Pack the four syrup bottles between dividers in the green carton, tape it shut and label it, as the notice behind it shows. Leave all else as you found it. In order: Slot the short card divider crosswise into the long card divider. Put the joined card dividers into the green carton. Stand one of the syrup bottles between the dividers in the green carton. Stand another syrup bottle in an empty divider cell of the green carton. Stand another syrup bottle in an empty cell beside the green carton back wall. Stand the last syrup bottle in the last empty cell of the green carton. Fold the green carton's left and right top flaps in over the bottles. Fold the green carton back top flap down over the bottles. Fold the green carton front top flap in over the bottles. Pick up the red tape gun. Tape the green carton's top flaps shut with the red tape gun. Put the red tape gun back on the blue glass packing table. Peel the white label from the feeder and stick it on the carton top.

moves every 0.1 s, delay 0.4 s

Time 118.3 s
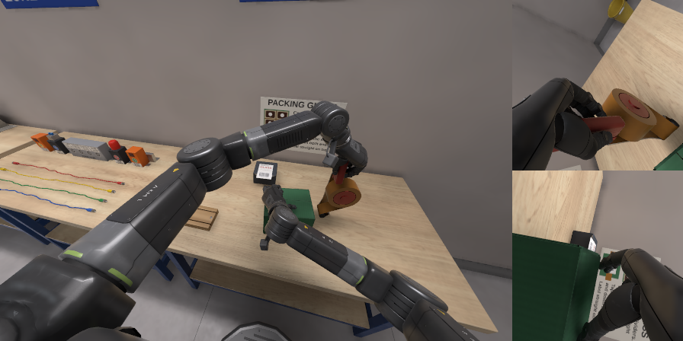C541 R527633356556556561430494571096t511490623i521603624m507605625r490540566l478539560e584617271 L572595352504594534403496524016t517472624i521440626m504443624r487448619l481474589e476563321 E513540

Rt509500500i505491503
Rt510500500i504490503
Rt510501501i504491502
Rt510501501
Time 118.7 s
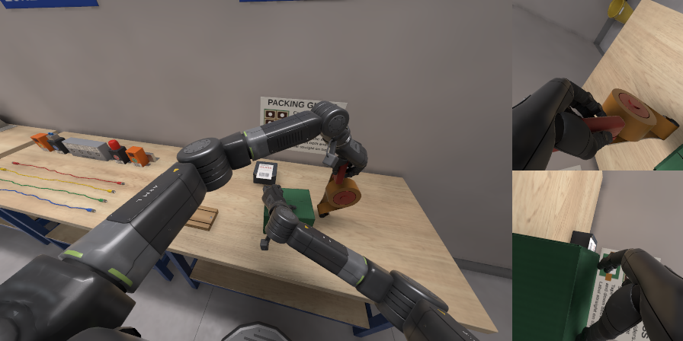C541 R527633356556556561429494571096t512488623i522602625m507605625r490540566l478539560e584617271 L572595352504594534403496524016t517472624i521440626m504443624r487448619l481474589e475563320 E513540

hold
Rt510502501
Rt510502501i503492502
Ri503491502
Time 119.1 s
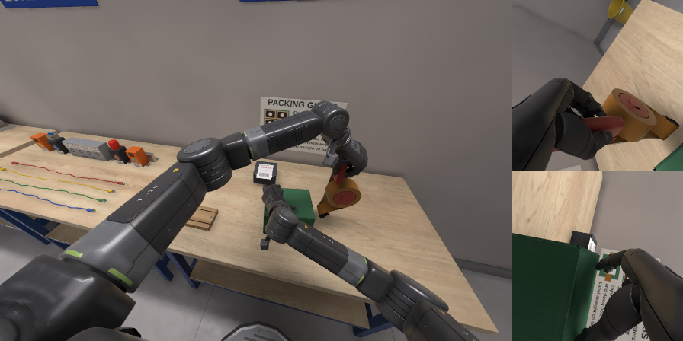C541 R527633356556556561429493570096t513488623i523600626m507605625r490540566l478539560e584617271 L572595352504594534403496524016t517472624i521440626m504443624r487448619l481474589e476563320 E513540

Rt510502501
hold
Ri503491502 L498498499
L490501500
